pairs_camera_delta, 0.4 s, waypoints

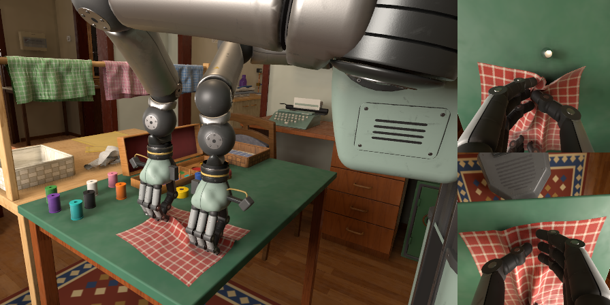R -38 197 670, -6 97 23, -54 16 -83, 8, tips 0 -11 143, 23 12 146, 0 14 146, -23 13 146. L -169 150 760, -5 96 27, 57 -19 80, 0, tips 0 5 143, 23 -4 145, 0 -11 147, -23 -4 144. Base. Camera 389, 4 -96 -27

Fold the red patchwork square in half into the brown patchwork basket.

R: position x=+0 y=+3 z=+1 rotation rx=+0.0 ry=+0.1 rz=-0.1 grip=+6 thumb thumb_x=+0 thumb_y=-4 thumb_z=+2 index index_x=+0 index_y=+1 index_z=+1 middle middle_x=+0 middle_y=+1 middle_z=+1 ring ring_x=+0 ring_y=+1 ring_z=+1 | L: position x=+0 y=-13 z=-4 rotation rx=+0.8 ry=+0.2 rz=-0.5 thumb thumb_x=+0 thumb_y=-8 thumb_z=-4 index index_x=+0 index_y=+2 index_z=+0 middle middle_x=+0 middle_y=+10 middle_z=-3 ring ring_x=+0 ring_y=+2 ring_z=-1 | base forward=+0 left=+0 turn_left=+0.0
